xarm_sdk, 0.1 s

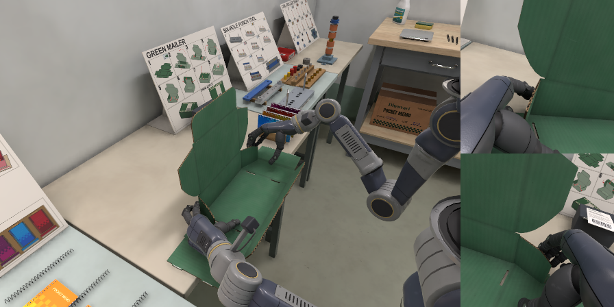R 523 -189 846, 21 43 -88, 97 -2 22, 63, tips 15 8 124, 21 87 125, 4 86 125, -13 86 122, -27 84 111. L 520 79 820, 29 -83 -48, -95 -18 -26, 96, tips 25 13 123, 23 -98 126, 6 -106 125, -10 -40 66, -22 -39 60. Base. Camera 211 514 1402, 42 -69 -59, -86 -52 0
right.set_servo_cartesian([522.7, -189.2, 846.1, 165.8, -24.9, 95.0])
right.set_gripper_position(557)
right.move_thumb(15.2, 8.3, 124.4)
right.move_index(21.4, 86.5, 125.5)
right.move_middle(4.0, 85.8, 125.0)
right.move_ring(-12.6, 85.8, 121.7)
right.move_little(-26.5, 83.6, 110.7)
left.set_servo_cartesian([520.4, 79.3, 820.3, -151.4, -57.0, -103.9])
left.set_gripper_position(850)
left.move_thumb(25.3, 12.8, 123.0)
left.move_index(22.8, -98.1, 126.2)
left.move_middle(6.1, -106.3, 125.2)
left.move_ring(-10.0, -40.5, 66.0)
left.move_little(-22.1, -39.4, 59.8)
base.move(0.0, 0.0, 0.0)

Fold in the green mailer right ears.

right.set_servo_cartesian([500.8, -182.8, 844.0, 165.8, -24.9, 92.5])
right.set_gripper_position(546)
right.move_thumb(15.3, 8.7, 124.3)
right.move_index(21.4, 83.5, 125.5)
right.move_middle(4.0, 85.6, 125.0)
right.move_ring(-12.7, 86.2, 121.7)
right.move_little(-27.5, 87.4, 109.5)
left.set_servo_cartesian([520.2, 70.8, 804.1, -148.9, -55.8, -105.8])
left.set_gripper_position(753)
left.move_thumb(-2.6, 2.7, 123.0)
left.move_index(22.7, -93.5, 127.2)
left.move_middle(6.2, -105.5, 125.4)
left.move_ring(-10.2, -39.7, 65.9)
left.move_little(-22.9, -39.6, 60.1)
